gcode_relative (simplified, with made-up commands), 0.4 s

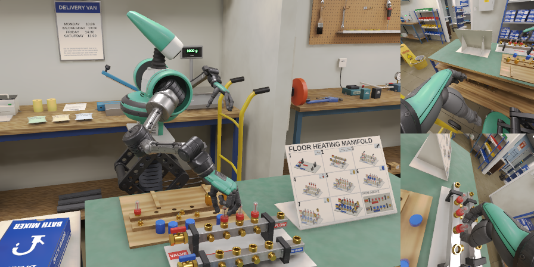R 67 -767 145, -2 0 -100, 89 -45 -2, 21, tips 15 28 125, 24 65 126, 6 64 126, -10 40 64, -21 39 59. L 336 22 263, -39 -38 -84, -66 75 -3, 96, tips 15 12 123, 21 -106 124, 4 -106 125, -13 -107 122, -28 -104 102. Base. Camera -313 -1709 724, 29 90 -31, 95 -30 1

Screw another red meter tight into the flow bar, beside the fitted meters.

T1 G91 G1 X0.0 Y-0.3 Z0.5 A-0.1 B-0.2 C31.3 S21.2
T1 M100 (ring) 0.0 0.0 1.3
